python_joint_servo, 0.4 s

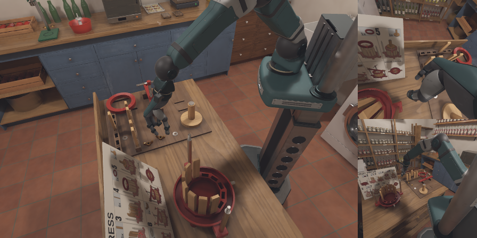R joints -40 40 84 39 57, 519 427 220, -38 34 -86, 88 -14 -45, 22, tips 15 21 124, 15 73 126, 7 44 74. Torso joints 753. Base. Camera 330 876 774, 18 -68 -71, -98 -21 -5
arm.servo_j([-0.692, 0.700, 1.459, 0.686, 0.997])
arm.gripper.move(0.022)
arm.move_thumb(0.015, 0.021, 0.124)
arm.move_index(0.015, 0.073, 0.126)
arm.move_middle(0.007, 0.044, 0.074)
torso.move(0.753)
base.move(0.000, 0.000, 0.000)

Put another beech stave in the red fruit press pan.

arm.servo_j([-0.553, 0.741, 1.431, 0.566, 0.616])
arm.move_index(0.015, 0.072, 0.126)
